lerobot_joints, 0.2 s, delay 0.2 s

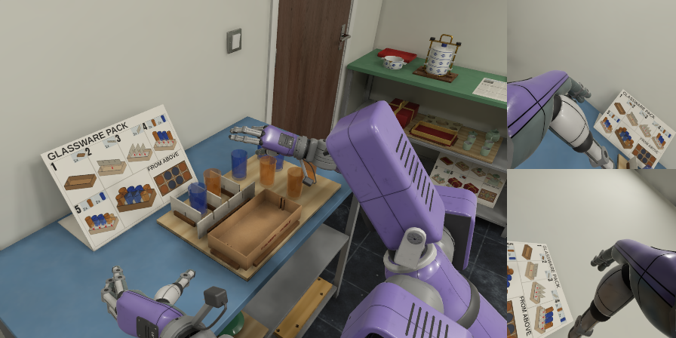R joints 116 65 -59 131 16 -49 33, 600 -170 276, 93 -10 -35, 33 63 70, 96, tips 15 -12 123, 24 105 124, 6 106 125, -10 40 66. L joints 53 70 38 119 87 -71 83, 484 338 317, 52 -79 -33, -84 -54 -5, 96, tips 15 12 123, 21 -106 124, 4 -106 125, -13 -107 122. Torso joints 250. Base. Camera 152 630 815, 39 -73 -56, -87 -49 3
{"right_j1.pos": 115.9, "right_j2.pos": 64.9, "right_j3.pos": -58.9, "right_j4.pos": 131.1, "right_j5.pos": 16.1, "right_j6.pos": -48.9, "right_j7.pos": 33.3, "right_grip.pos": 100, "right_thumb_x.pos": 15.1, "right_thumb_y.pos": -12.3, "right_thumb_z.pos": 123.0, "right_index_x.pos": 23.7, "right_index_y.pos": 105.4, "right_index_z.pos": 124.3, "right_middle_x.pos": 6.1, "right_middle_y.pos": 106.3, "right_middle_z.pos": 125.3, "right_ring_x.pos": -10.1, "right_ring_y.pos": 40.1, "right_ring_z.pos": 66.2, "left_j1.pos": 53.5, "left_j2.pos": 70.2, "left_j3.pos": 37.6, "left_j4.pos": 119.0, "left_j5.pos": 87.5, "left_j6.pos": -70.7, "left_j7.pos": 82.9, "left_grip.pos": 100, "left_thumb_x.pos": 15.0, "left_thumb_y.pos": 12.0, "left_thumb_z.pos": 123.1, "left_index_x.pos": 21.1, "left_index_y.pos": -105.6, "left_index_z.pos": 124.2, "left_middle_x.pos": 4.0, "left_middle_y.pos": -106.2, "left_middle_z.pos": 125.3, "left_ring_x.pos": -12.6, "left_ring_y.pos": -106.9, "left_ring_z.pos": 121.5, "t1.pos": 249.6, "forward.pos": 0.0, "left.pos": 0.0, "turn_left.pos": 0.0}

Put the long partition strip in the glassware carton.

{"right_j1.pos": 133.1, "right_j2.pos": 60.0, "right_j3.pos": -69.5, "right_j4.pos": 130.7, "right_j5.pos": 41.2, "right_j6.pos": -69.6, "right_j7.pos": 51.4, "right_grip.pos": 100, "right_thumb_x.pos": 14.9, "right_thumb_y.pos": -12.0, "right_thumb_z.pos": 123.1, "right_index_x.pos": 23.8, "right_index_y.pos": 105.4, "right_index_z.pos": 124.3, "right_middle_x.pos": 5.4, "right_middle_y.pos": 106.3, "right_middle_z.pos": 125.3, "right_ring_x.pos": -10.1, "right_ring_y.pos": 40.1, "right_ring_z.pos": 66.1, "left_j1.pos": 53.6, "left_j2.pos": 70.2, "left_j3.pos": 37.5, "left_j4.pos": 119.0, "left_j5.pos": 87.5, "left_j6.pos": -70.8, "left_j7.pos": 82.9, "left_grip.pos": 100, "left_thumb_x.pos": 15.0, "left_thumb_y.pos": 12.0, "left_thumb_z.pos": 123.1, "left_index_x.pos": 21.1, "left_index_y.pos": -105.6, "left_index_z.pos": 124.2, "left_middle_x.pos": 4.0, "left_middle_y.pos": -106.2, "left_middle_z.pos": 125.3, "left_ring_x.pos": -12.6, "left_ring_y.pos": -106.9, "left_ring_z.pos": 121.5, "t1.pos": 249.4, "forward.pos": -0.1, "left.pos": -0.3, "turn_left.pos": 0.0}
